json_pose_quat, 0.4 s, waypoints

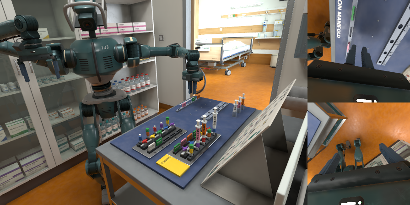R 361 -208 312, 0 0 -100, 0 -100 0, 110. L 264 520 111, 0 0 -100, 84 54 0, 17. Base. Camera 1207 87 465, -91 19 -37, 23 97 -7
{"right": {"position": [0.361, -0.208, 0.312], "rotation": [0.000, -1.000, 0.000, 0.000], "gripper": 0.110}, "left": {"position": [0.264, 0.520, 0.111], "rotation": [0.002, 0.478, 0.879, -0.002], "gripper": 0.017}, "base": [0.000, 0.000, 0.000]}

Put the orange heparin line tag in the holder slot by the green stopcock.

{"left": {"position": [0.167, 0.608, 0.081], "rotation": [-0.001, 0.477, 0.879, -0.001]}}
